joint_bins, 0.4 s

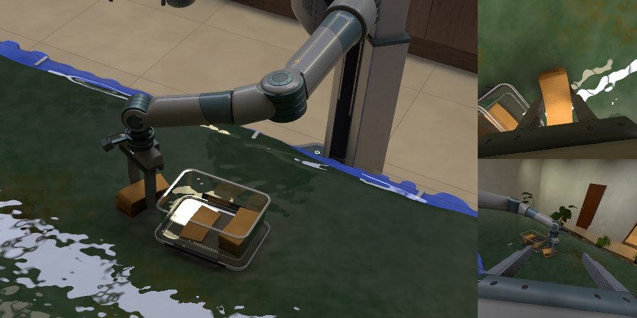R joints 50 20 -21 114 -99 75 -18, 616 8 1101, 24 93 -29, 97 -23 7, 128. L joints 82 47 -95 71 -92 79 45, 700 427 773, 0 0 -100, 36 -93 0, 59. Torso joints 632. Camera 968 1912 2137, -25 -73 -64, -95 29 5

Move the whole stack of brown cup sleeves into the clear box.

128 128 128 128 128 128 128 255 129 127 125 127 130 125 127 99 127
